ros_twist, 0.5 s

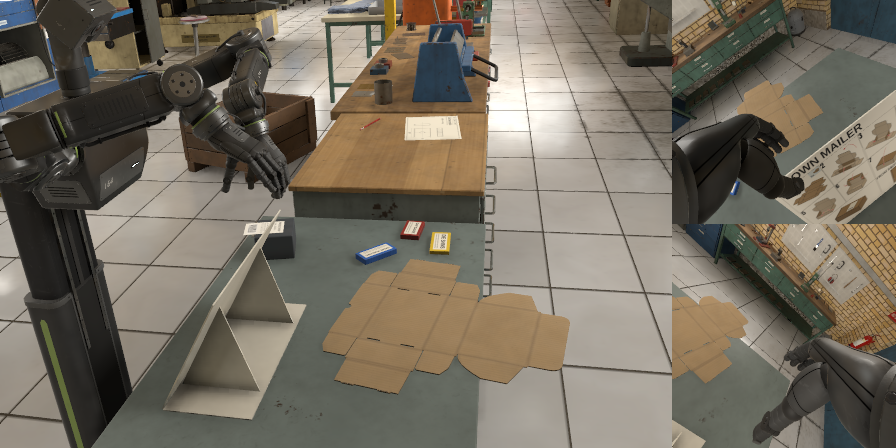R 559 -291 479, 0 0 -100, 100 0 0, 81, tips 13 -10 103, 18 89 104, 3 90 105, -11 90 102, -24 88 86. L 462 3 352, -28 -19 -94, -96 7 27, 43, tips 12 -12 104, 18 -68 105, 3 -68 105, -10 -68 102, -23 -70 92. Base. Camera 964 -1271 900, -23 87 -43, 97 23 -6

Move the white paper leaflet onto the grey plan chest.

right_twist: {linear: {x: 0.001, y: -0.006, z: 0.000}, angular: {x: 0.00, y: 0.00, z: 0.00}}
right_gripper: {position: 0.081}
right_thumb: {thumb_x: 0.000, thumb_y: 0.000, thumb_z: 0.000}
right_index: {index_x: 0.000, index_y: 0.000, index_z: 0.000}
right_middle: {middle_x: 0.000, middle_y: 0.000, middle_z: 0.000}
right_ring: {ring_x: 0.000, ring_y: 0.000, ring_z: 0.000}
right_little: {little_x: 0.000, little_y: 0.000, little_z: 0.000}
left_twist: {linear: {x: 0.035, y: -0.169, z: -0.067}, angular: {x: -0.18, y: 0.24, z: -0.04}}
left_gripper: {position: 0.044}
left_thumb: {thumb_x: 0.000, thumb_y: 0.000, thumb_z: 0.000}
left_index: {index_x: 0.000, index_y: 0.000, index_z: 0.000}
left_middle: {middle_x: 0.000, middle_y: 0.000, middle_z: 0.000}
left_ring: {ring_x: 0.000, ring_y: 0.000, ring_z: 0.000}
left_little: {little_x: 0.000, little_y: 0.000, little_z: 0.000}
cmd_vel: {linear: {x: 0.000, y: 0.000}, angular: {z: 0.000}}
